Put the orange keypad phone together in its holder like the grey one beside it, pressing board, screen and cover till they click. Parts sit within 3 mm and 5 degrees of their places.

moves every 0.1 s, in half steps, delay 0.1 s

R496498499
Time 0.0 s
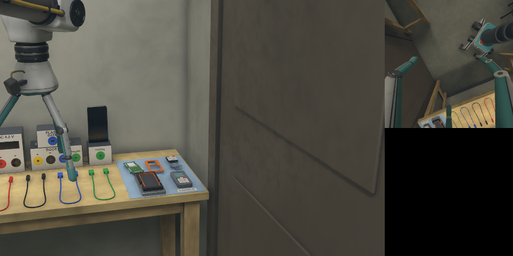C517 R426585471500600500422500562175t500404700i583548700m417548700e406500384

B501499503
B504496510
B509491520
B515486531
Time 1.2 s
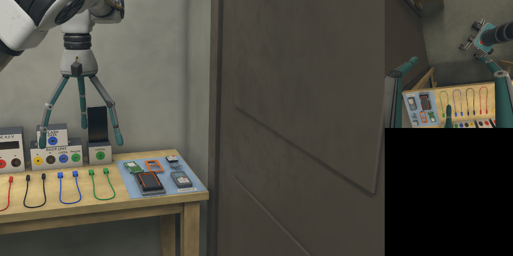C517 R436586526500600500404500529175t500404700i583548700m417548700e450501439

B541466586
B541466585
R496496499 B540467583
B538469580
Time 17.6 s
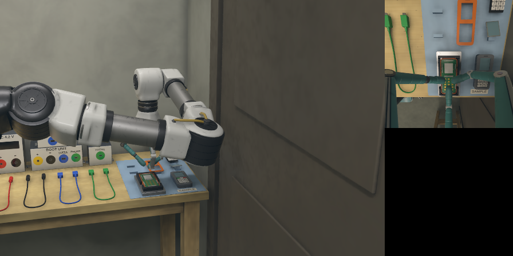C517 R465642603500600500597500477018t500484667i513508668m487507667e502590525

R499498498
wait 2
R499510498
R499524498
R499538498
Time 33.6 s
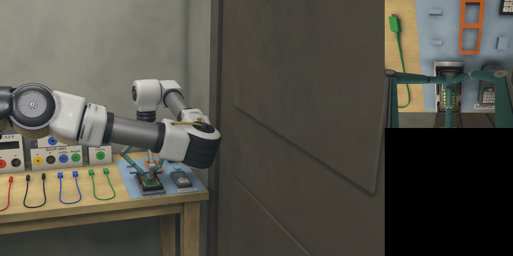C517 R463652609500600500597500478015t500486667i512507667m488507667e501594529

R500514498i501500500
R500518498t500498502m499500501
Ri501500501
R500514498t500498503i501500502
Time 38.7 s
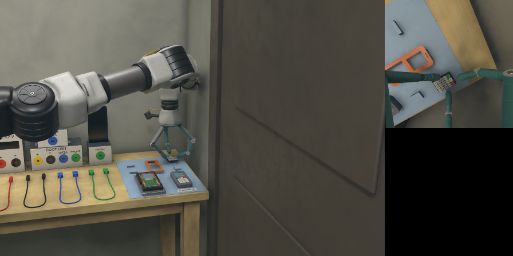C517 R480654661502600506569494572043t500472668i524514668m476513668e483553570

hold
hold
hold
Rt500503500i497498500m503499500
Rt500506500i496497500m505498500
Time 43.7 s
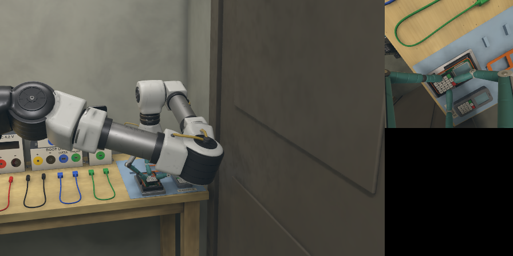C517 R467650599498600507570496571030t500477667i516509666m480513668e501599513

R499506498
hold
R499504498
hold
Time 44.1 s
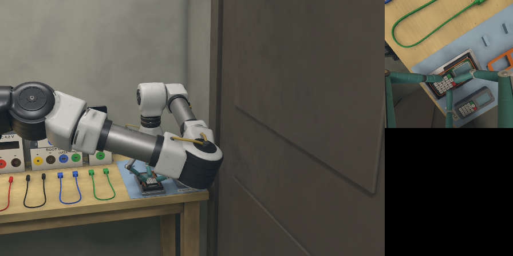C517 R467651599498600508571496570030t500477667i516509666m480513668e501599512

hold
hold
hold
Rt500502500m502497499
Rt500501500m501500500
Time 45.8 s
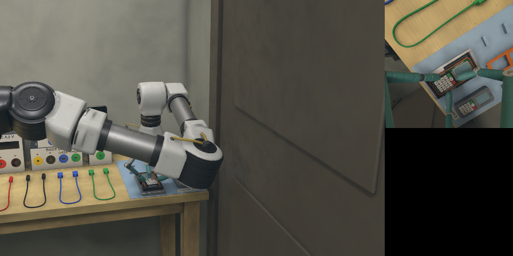C517 R467649599498600508571496570042t500472667i523514667m476514668e501599513

hold
hold
hold
R498482500t500494507i505503507m495502507
R498468500t500489522i510506522m491505522
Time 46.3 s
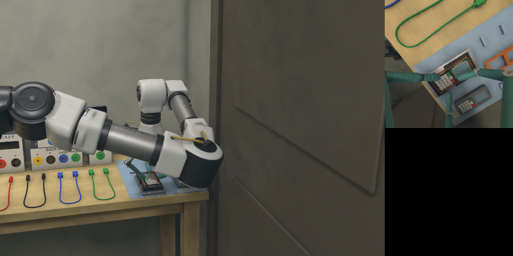C517 R467648599498600508571496570043t500472668i524514668m476514668e501599513

R499458506500504500500t500488529i511507529m489506529
R501460511498506500500t500491520i507504519m494504519
R503468521498510500500t500492509i506503509m494503509
R505478530498514500500i504502503
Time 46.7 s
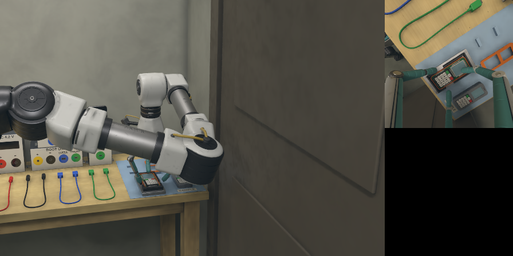C517 R467642600498600508573496569074t500457698i537522697m463522698e502596517

R507486547496522499500
R511492563494530499500
R516498586492544498500
R517500603492552498500
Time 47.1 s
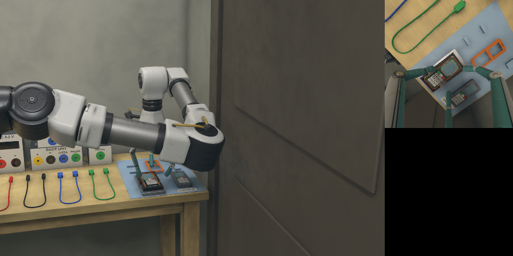C517 R469640609499600505581498559082t500452700i541524700m459523700e503587527

R520502608495554497500
R518500601497546497500
R516504582499532498500
R512506567
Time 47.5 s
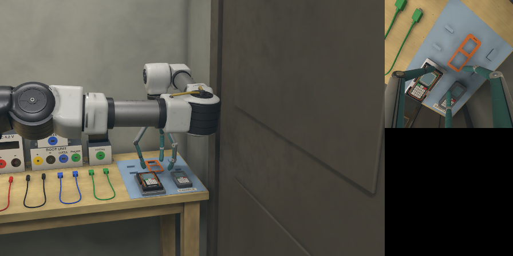C517 R472641626502600500594498533082t500452700i541524700m459523700e500570543

R508514549
R506516534
R503512519
hold
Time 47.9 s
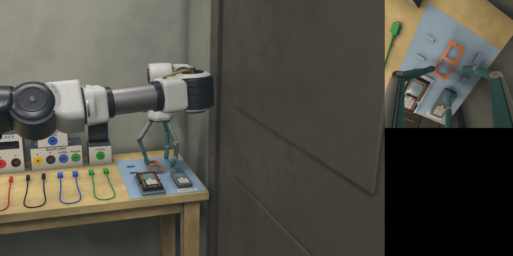C517 R473644635502600500596498528082t500452700i541524700m459523700e497563549

hold
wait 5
R497496495
hold
hold
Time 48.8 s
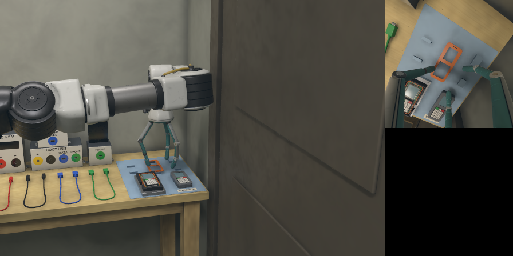C517 R473644636502600501596498529082t500452700i541524700m459523700e497563549

hold
Rt500489500i490494500m510494500
Ri480488501m521488501
Ri480488500m521489500
Ri484491500m516491500
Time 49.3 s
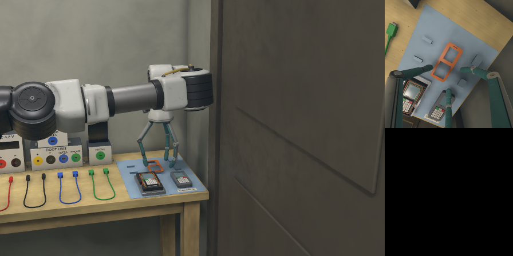C517 R473644636502600501596498529066t500442700i527515700m474515700e497563549

hold
hold
hold
hold
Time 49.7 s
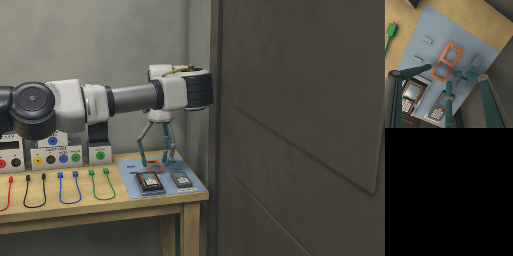C517 R473644636502600501596498529049t500442700i515509700m485509700e497563549

hold
R500504494
R498512491
R499520489
R498520493
R499514496
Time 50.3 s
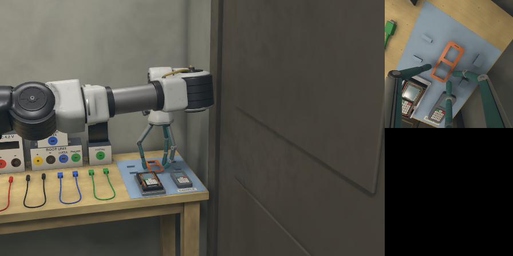C517 R473647635502600500596498529049t500442700i515509700m485509700e498564549

R499508498
hold
hold
hold
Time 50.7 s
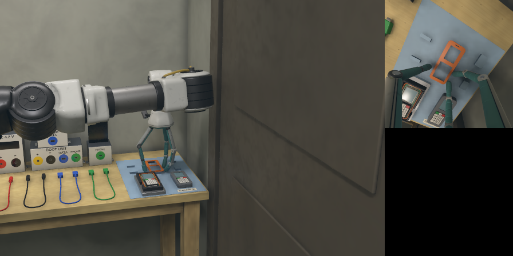C517 R473649635502600501596498529049t500442700i515509700m485509700e498564549

Rt500506500i498499500m503499500
hold
Rt500506500i497499500m503498500
Rt500506500i497498500m503498500
Rt500506500m503498500
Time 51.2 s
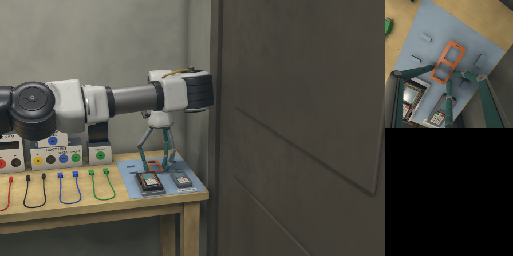C517 R473649635502600501596498529040t500449700i512508700m489507700e498564549

Rt500506500i497498500m503497500
Rt500506500i497497500m503496499
Ri497496499m504494498
Ri497495498
Rt500506500i497494498m503494498
Ri497494498m503494498
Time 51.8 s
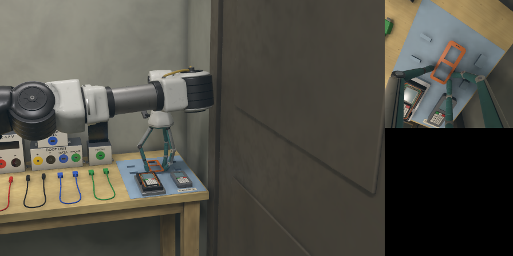C517 R473649635502600501596498529037t500449700i510507700m490506700e498564549

hold
hold
R499482496
R499468496
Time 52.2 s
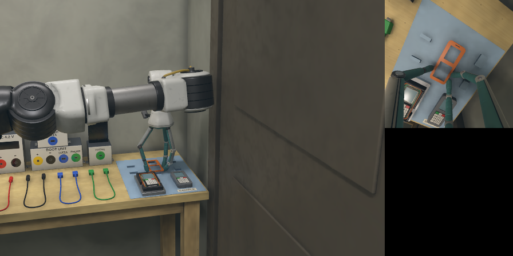C517 R473649635502600501596498529037t500449700i510506700m490506700e498564549

R498456493
R497454489
R498458483
R498466475498500500500
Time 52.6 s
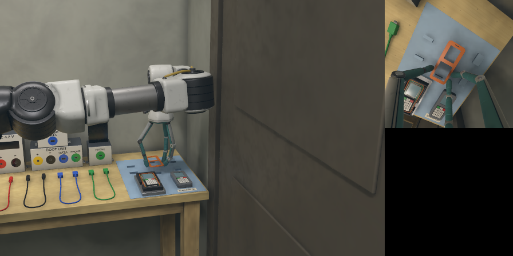C517 R473643634502600501596498529037t500449700i510506700m490506700e498565547

R498474468
R498480460496500499500
R497486446494500499500
R497490429492500498500
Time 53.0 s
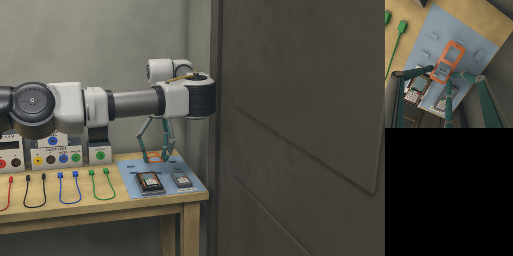C517 R473639629502600500596498529037t500449700i510506700m490506700e500569543

R496492410490500498500e515560448
R495492398490500498500
R496494394488500497500
R496496402490502498500
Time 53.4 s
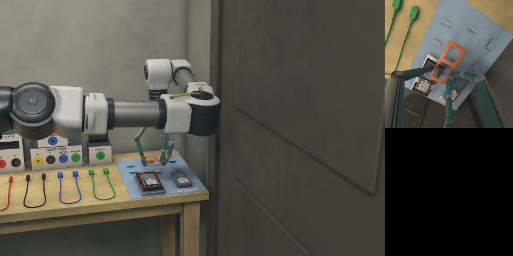C517 R473638614503600495596498529037t500449700i510506700m490506700e502581534

R496500419e505542448
R496504433494500499500e503530455
R497510446e504514460
R498512458e505504464
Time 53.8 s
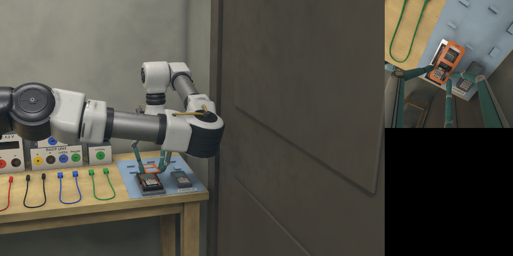C517 R473638600504600491596498528037t500449700i510506700m490506700e503587526

R498512475e504500476
Re503496486
hold
hold
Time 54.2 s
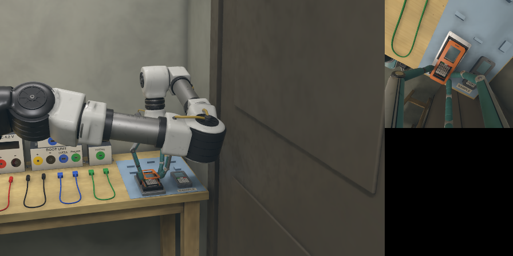C517 R473640596504599491596498529037t500449700i510506700m490506700e503587523

R499496498
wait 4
R498498500
hold
hold
hold
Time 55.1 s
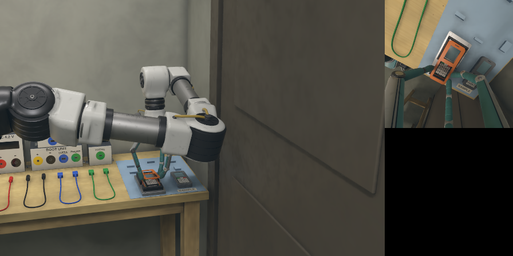C517 R473640597504599490596499529037t500449700i510506700m490506700e503587523

R501502496504500501500
R501506496508500502500
R501510496
R501508496
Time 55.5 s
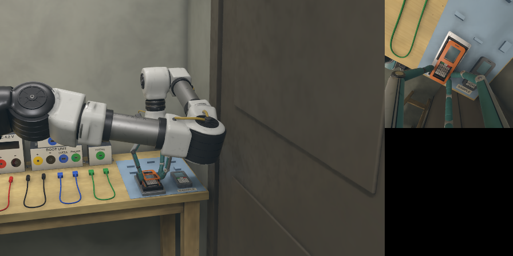C517 R473641597503600493596499529037t500449700i510506700m490506700e503589521

R499506498
hold
R499502498
hold
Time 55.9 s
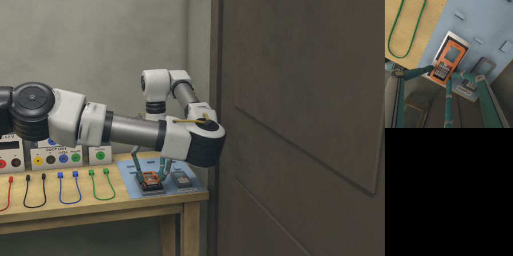C517 R473643597503600494596499529037t500449700i510506700m490506700e503589520

hold
hold
hold
Rt500494500i502501499m498501499
hold
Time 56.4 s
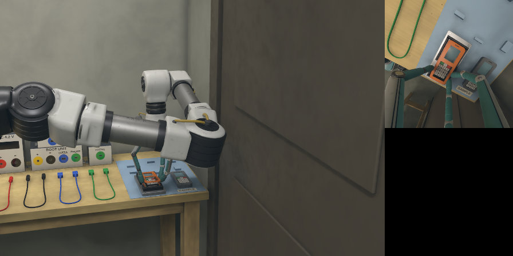C517 R473643597503600494596499529038t500447700i511506700m490506700e503589520

Rt500494500
Rt500494500i503502501m497502501
Rt500498500i504502501m496502501
Rt500500499i503502500
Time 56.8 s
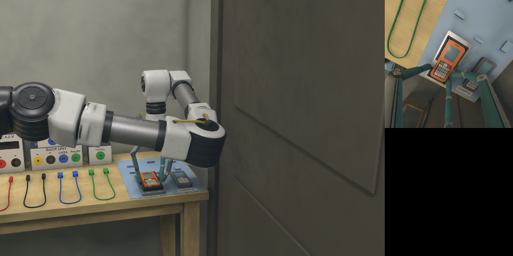C517 R473643597503600494596499529048t500440700i514508700m487508700e503589520

Ri503502500m497502500
Rt500501500m497502500
Rt500501500
hold
hold
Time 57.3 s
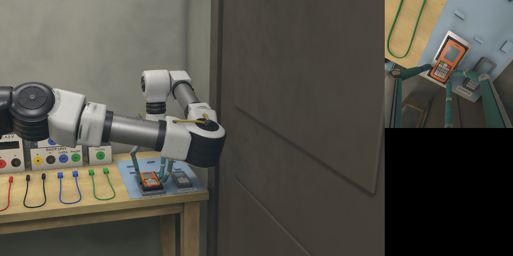C517 R473643597503600494596499529052t500442700i517509700m483510700e503589520

R496488499
R496480501
R491476504502500500500
R485480509
R476488515505500503500
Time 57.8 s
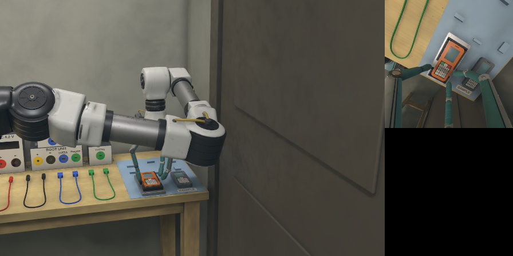C517 R472640597503600494596499529052t500442700i517509700m483510700e503588521

R468494521509500504500
R463498524509500504500
R465498524509500504500
R473498518
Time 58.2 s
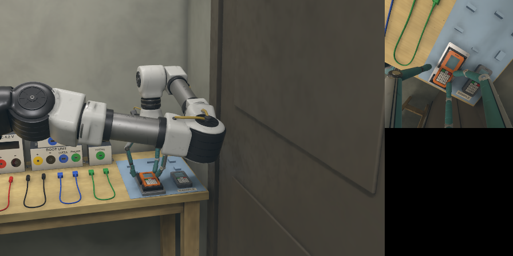C517 R467640602501600498596499529052t500442700i517509700m483510700e503587524

R485498509
hold
hold
Rt500513500i491495500m510494500
Rt500525501
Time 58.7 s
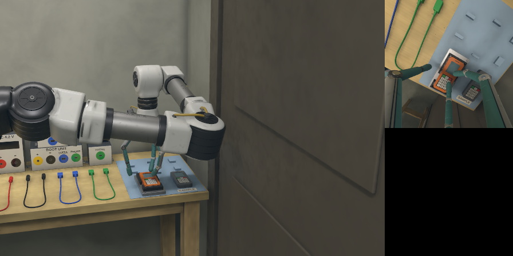C517 R465640603500600500596500529051t500443700i517509700m483510700e503586525

Rt500521502
Rt500519501
Rt500520500
Rt500521499i499500500
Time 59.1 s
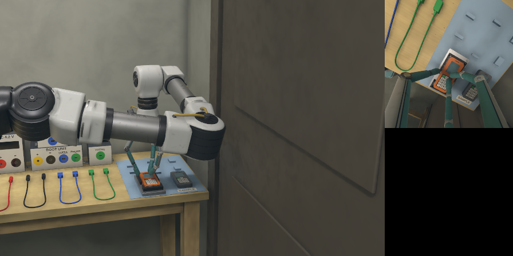C517 R465640603500600500596500529018t500472701i508504700m492504700e503586525

Rt500515499
Rt500507499
hold
hold
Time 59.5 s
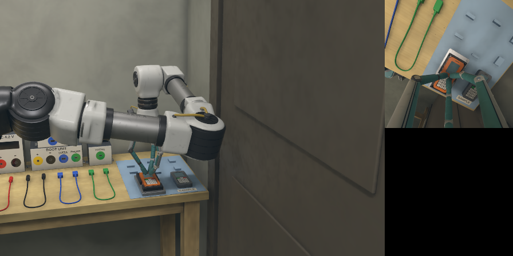C517 R465640603500600500596500529005t500491700i507504700m492504700e503587525

R499504498
R499510498
R499514498
R499512498
R499512498
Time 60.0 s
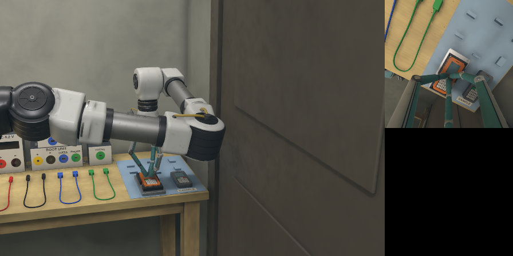C517 R465642603500600500596500529005t500491700i507504700m492504700e503587524

R499512498
R499514498
R499516498
R500520498
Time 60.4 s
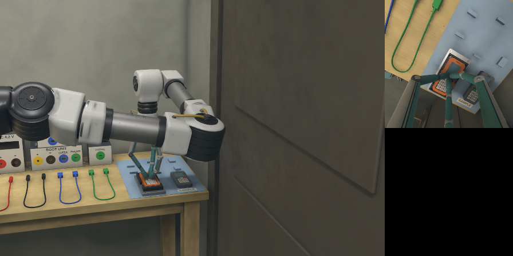C517 R465643603500600500596500529004t500492699i507504700m493505699e503587524

R500524498t500498500
R500528498t500497501m500498501
R500532498m499497502e500504492
Rt500496503m499497503e500504492
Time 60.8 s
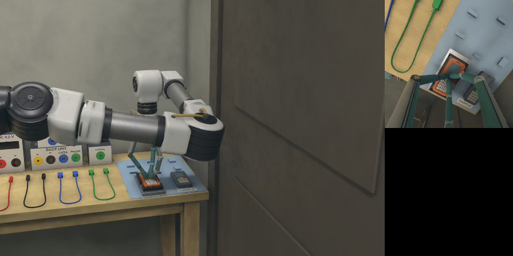C517 R465644603500600500596500529002t500493698i507505700m494504697e503587524

R502528499t500494504m496498505
R502520499t500493506m495499506
R502508499t500491506m493500506
R502492499t500490506m490502505
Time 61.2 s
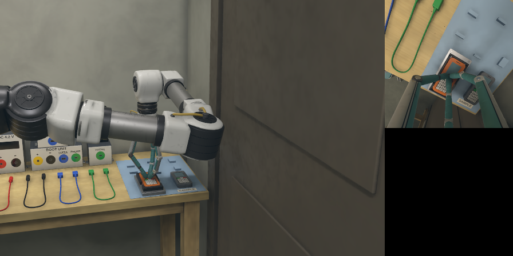C517 R465643603500600500596500529002t500492701i507505700m495502701e503587524

R500478498t500490503m488504503
R499476498t500491500m486507500
Rt500498496m491508497
Rt500506496m504501496
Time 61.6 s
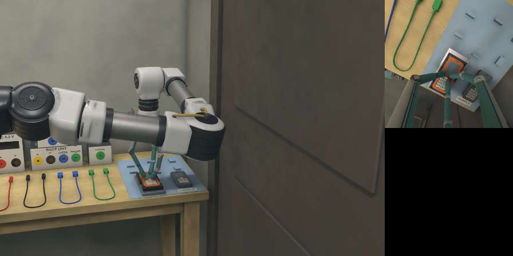C517 R466641603500600500596500529017t500483702i507505700m482508701e503587525

R497492497t500507498m509497498
Rt500506499m509496499
Rm505497500
R499486498t500462500i534519500m468518500
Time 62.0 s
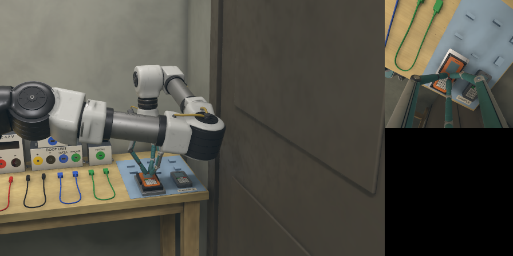C517 R465640603500600500596500529006t500491699i507505700m491505699e503586525

R499466498t500458500i537521500m464521500
R498452500
R498448500
R497454503
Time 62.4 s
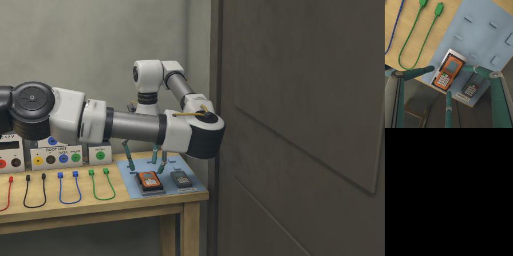C517 R465634603500600500596500529089t500449699i544525700m456525699e503585526

R496458507
R493462513
R492464516
R490466522
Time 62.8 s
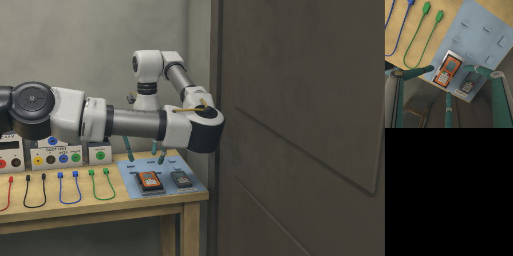C517 R464628605500600500596500529089t500449699i544525700m456526699e503582530

R491470527
R486468538
R484464549
R482460557
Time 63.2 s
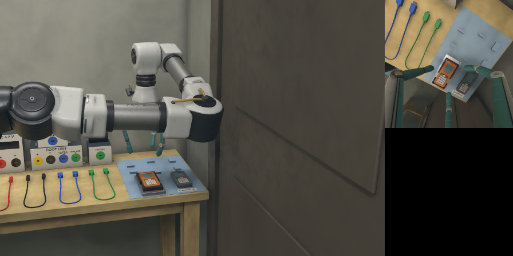C517 R463623611500600500596500529089t500449699i544525700m455526699e502575536

R482462555
R485470544
hold
hold
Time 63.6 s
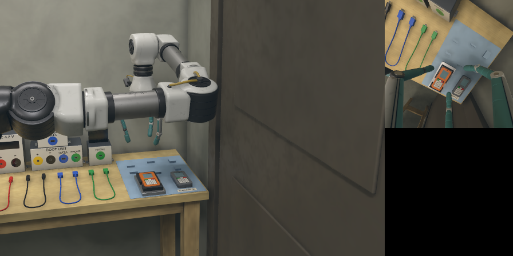C517 R460618620500600499596500528089t500449699i544525700m456526699e500567543

hold
hold
hold
hold
